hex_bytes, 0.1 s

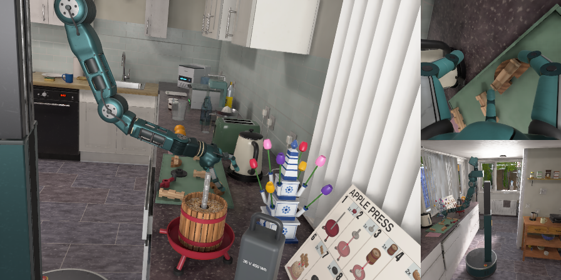R 120 542 1228, 58 79 19, -75 62 -25, 105, tips 0 -61 152, 53 30 153, -53 30 153. Base. Camera 1452, 4 30 95, 99 -12 0

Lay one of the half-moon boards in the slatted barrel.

7FF81381980080080048F800800800800800800800800800800800800
